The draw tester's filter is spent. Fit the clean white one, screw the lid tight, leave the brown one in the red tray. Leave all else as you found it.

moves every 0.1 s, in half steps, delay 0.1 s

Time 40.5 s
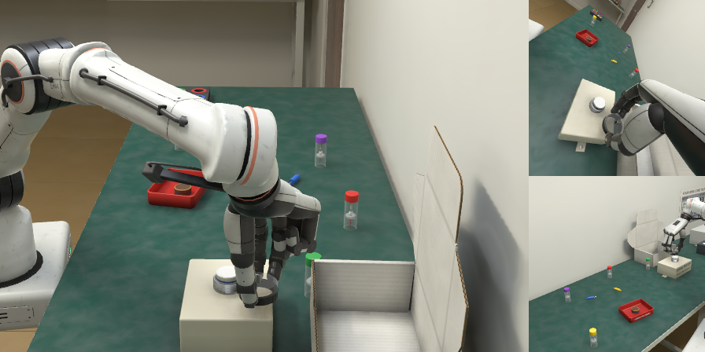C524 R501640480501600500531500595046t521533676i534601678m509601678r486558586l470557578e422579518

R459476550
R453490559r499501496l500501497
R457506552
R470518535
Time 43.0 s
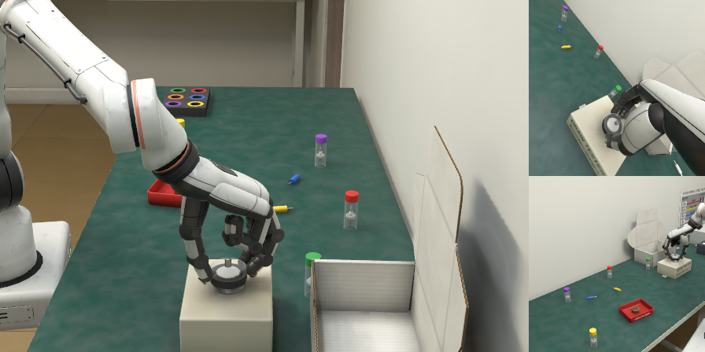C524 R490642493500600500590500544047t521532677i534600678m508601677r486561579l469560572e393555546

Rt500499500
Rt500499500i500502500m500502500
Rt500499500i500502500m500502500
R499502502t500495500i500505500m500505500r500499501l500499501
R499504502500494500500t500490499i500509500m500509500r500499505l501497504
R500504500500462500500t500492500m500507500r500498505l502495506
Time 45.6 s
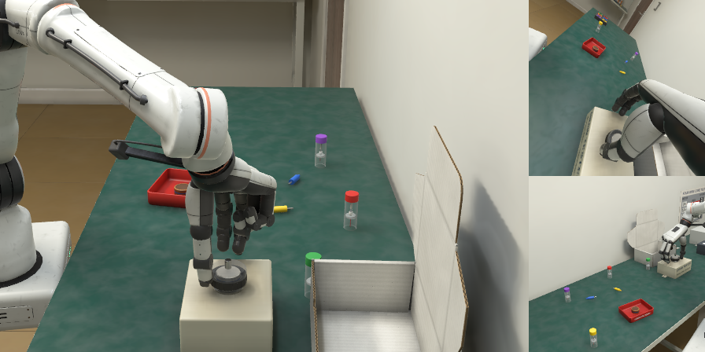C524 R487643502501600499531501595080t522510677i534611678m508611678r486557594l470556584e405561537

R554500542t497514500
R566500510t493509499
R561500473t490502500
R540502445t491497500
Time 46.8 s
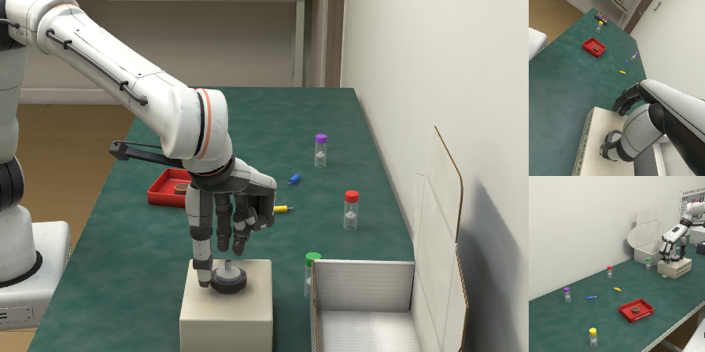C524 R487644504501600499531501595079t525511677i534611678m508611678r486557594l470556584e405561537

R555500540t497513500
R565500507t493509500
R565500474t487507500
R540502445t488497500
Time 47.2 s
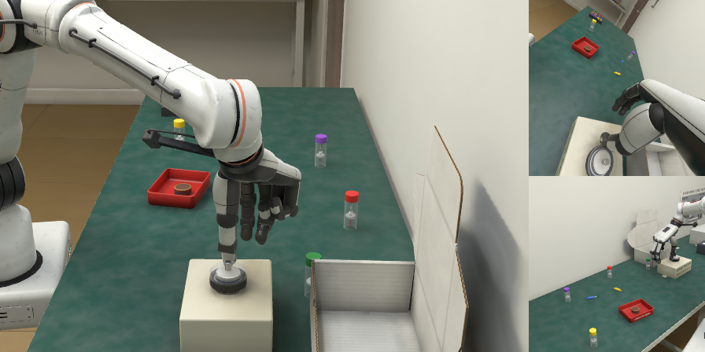C524 R498643511499600499532501595059t529531676i534611678m508611678r486557594l470556584e409562539

R507504431t491492500
R471502437t495487500
R442502457t500485501
R436502470t505482502
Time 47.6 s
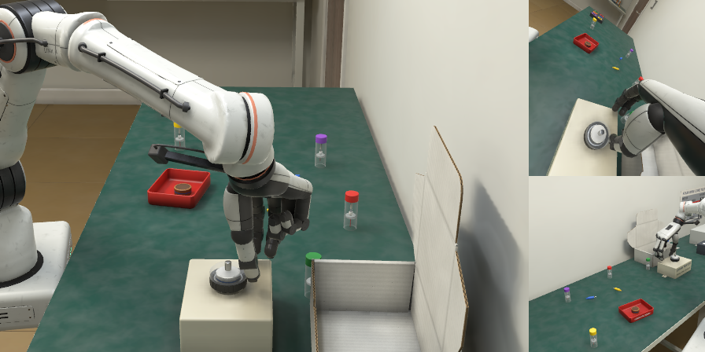C524 R498643499500600500530500595058t509532674i534611678m508611678r486557594l470556584e415567531

R454500471t514487502
R480498477t513496501
R493498488t505503500
Rt501506500
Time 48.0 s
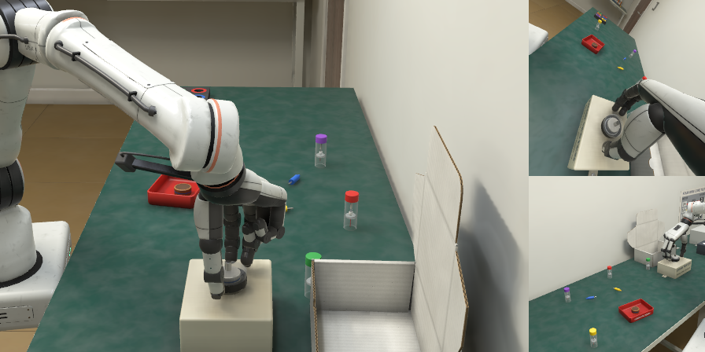C524 R491644493501600500530500595075t522515676i534611678m508611678r486557594l470556584e411566530

hold
R499498502
Rt500504500i500495500m500496500
Rt500505500
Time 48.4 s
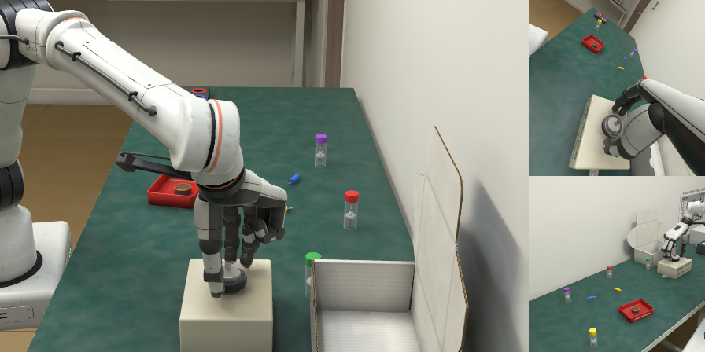C524 R491644493500600500531500595069t521521676i534611678m508611678r486557594l470556584e411566530

Ri500495500m500496500
Rt500504500i500495500m500496500
Rt500504500i500495500m501496500
Ri500495500m501496500
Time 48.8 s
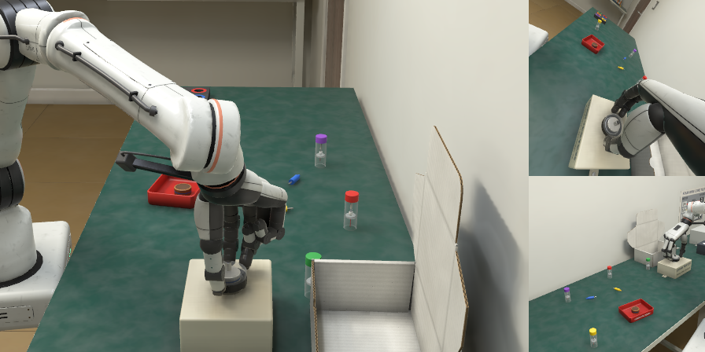C524 R491644493500600500531500595057t522527676i534603678m508605678r486557594l470556584e411566530

Rt500504500i500495500m500496500
Rt500504500i500495500m500496500
Rt500499500i499500500m500496500
Ri500501500m500500501
Rt500510499i499494499m500497499r500500498l501500499
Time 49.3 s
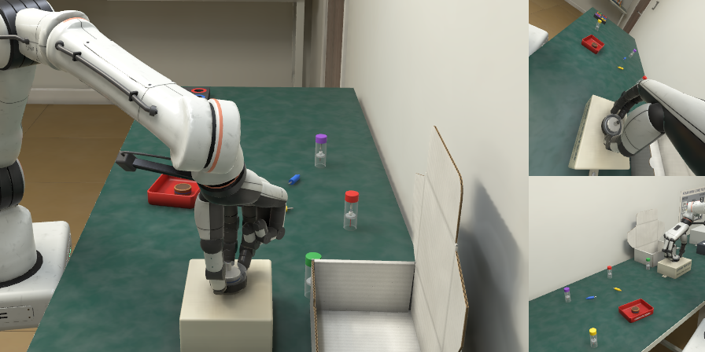C524 R491644493500600500531500595052t521528677i533601678m509601678r486557594l470556584e411566530

Rt501522496i499488497m499492497r500500496l501500496
Rt502530493i498484496m499487495r500500496
Rr500500496l501501496
R499498502500508500500t502529493i498484496m500487496r500500496l501501497
R499498502500522500500r499500496l501501497
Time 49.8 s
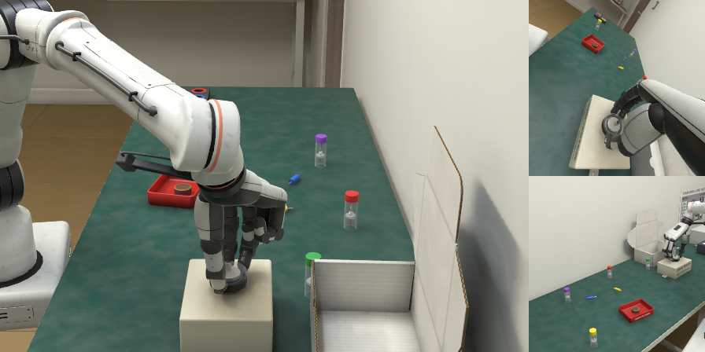C524 R491644493500600500531500595047t521531676i534599678m508600677r486557590l470556581e411566530

R499498502500534500500r499501496l500501497
R500498500499538498500t505528493r500501496l500501497
R500498500499540498500
R500498500499540498500t509528493r500501496l500501497
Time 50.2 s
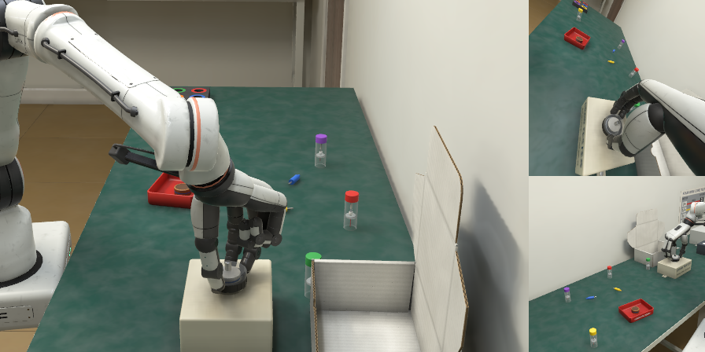C524 R490644493499600500548500588046t517532676i534598678m509600677r486557585l470558576e406562533

R500498500499540498500
R499498502499540498500
R499496502499536498500t513528493r499502499l500501499
R500496500498526499500t516528494r499502499
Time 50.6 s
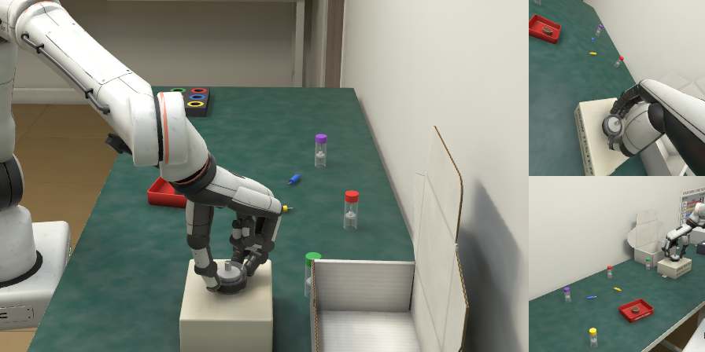C524 R490644493499600500571500571045t514532676i535597678m509600677r486558581l469559573e399558539

R500498500498520499500
R500498500498518499500t518528494m499486496r500502499
R500498500499516498500
R500498500499516498500t519529493i496485497
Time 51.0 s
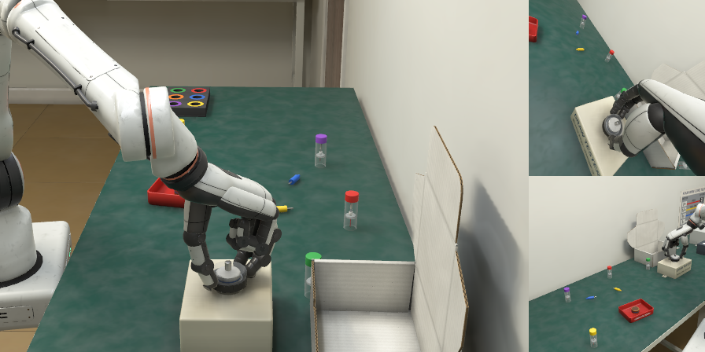C524 R490644493499600500582500557045t513532676i535597678m509600677r486560580l469560572e396557542

R500498500500498500500
Rt520529492i496485496
R500500500
hold
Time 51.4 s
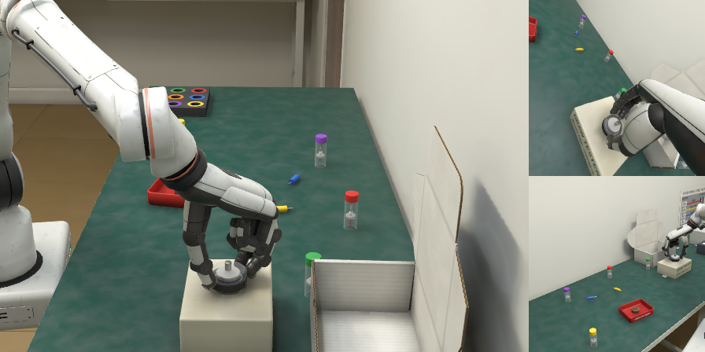C524 R491644493500600501582500558045t517532676i535597678m509599678r486561579l469560572e396557542

hold
R498498501t511520496i497490497m499491497
R498496501t502505500i499498500m500498500
Rt500499500i500501500m500501500
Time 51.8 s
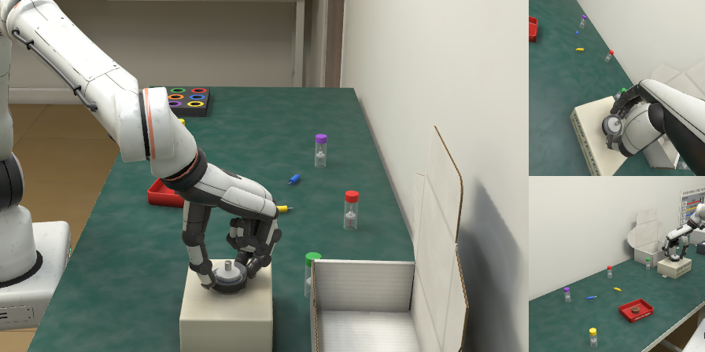C524 R491644493500600501582500558046t518531676i535598678m509599678r486561579l469560572e396557542

Rt500499500i500501500m500501500
Rt500498500i500502500m500501500
Rt500498500i500502500m500502500
Rt502494500i500508500m500507500r500499502l500499502
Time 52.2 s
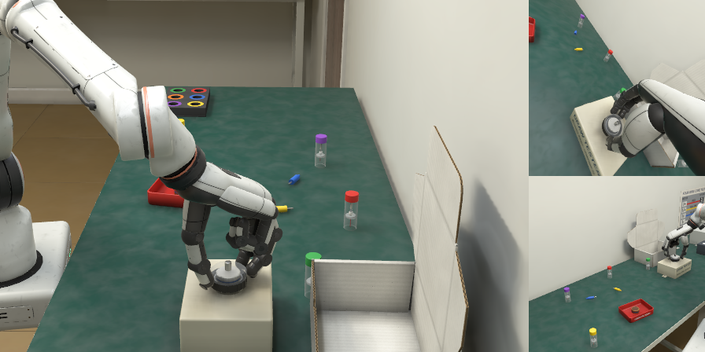C524 R490643493500600501583500556051t517529676i535600678m509602678r486561579l469560572e396557542

R499494502t503491500i499512500m500511500r500495505l501497507
R499474502t503494500m500508500r500499507l500498505
R499448502r500499505l501498507
R499422502i500501500r500500503l501499506
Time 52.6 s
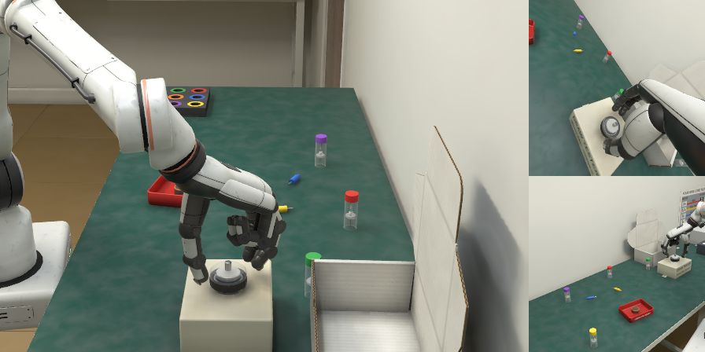C524 R490639493500600500583500556070t520521676i534612678m509612678r486558586l469557578e395556543

R500406500r500500503l501498504
R500406500r500500503l500500502
R500420500499500502500r500500503l501500502
R499444502r500500503
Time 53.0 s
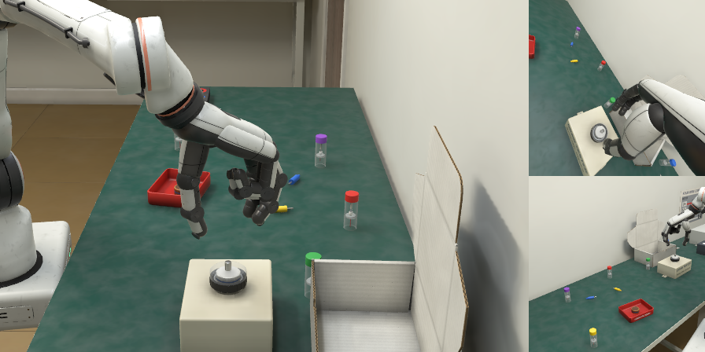C524 R491622493500600500583500556070t521521676i534612678m509612678r486558589l469556583e394556544

R499466502r500500503
R500484500
Rr500499502
hold
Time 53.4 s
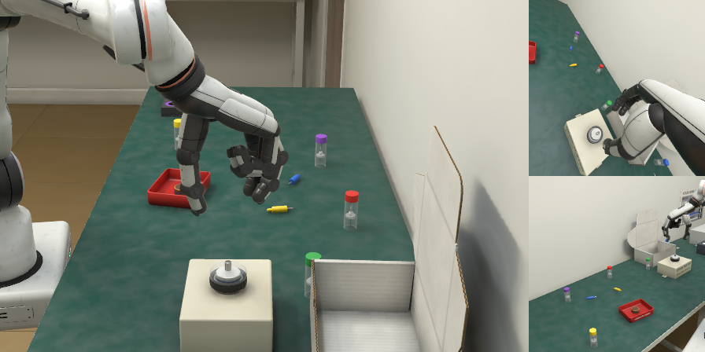C524 R491614493500600500583501556070t521521676i534612678m509612678r486558593l470556585e394556544

hold
hold
hold
R499498502
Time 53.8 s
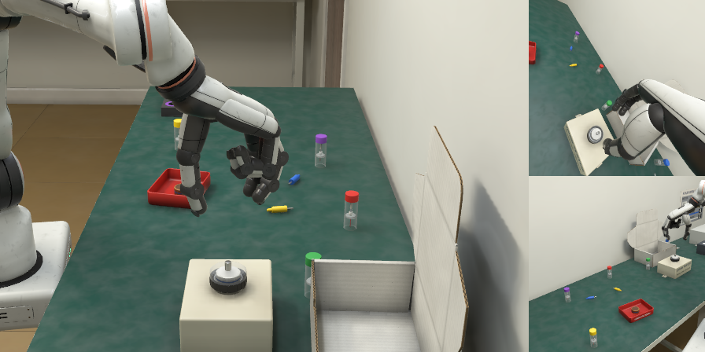C524 R491614493499600500583501556070t521521676i534612678m509612678r486557594l470556585e394556544

hold
hold
hold
hold
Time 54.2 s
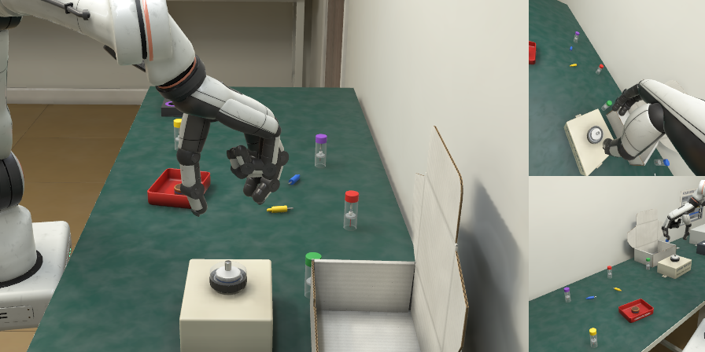C524 R491614493499600500583501556070t521521676i534612678m509612678r486557594l470556585e394556544

done
